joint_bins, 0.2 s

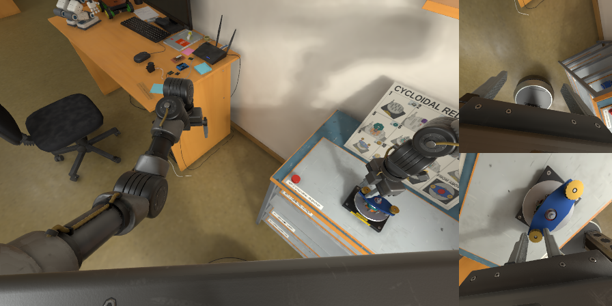R joints 81 67 -120 103 -53 -11 -149, 388 -489 103, 0 0 -100, -100 -3 0, 32. L joints 38 -9 -12 67 3 -107 12, 621 121 148, 0 0 -100, 0 -100 0, 110. Torso joints 826. Base. Camera 121 -4 769, 55 -3 -83, -5 -100 0

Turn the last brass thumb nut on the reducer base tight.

129 128 127 128 128 128 100 0 128 128 128 128 128 128 128 255 128 128 128 128
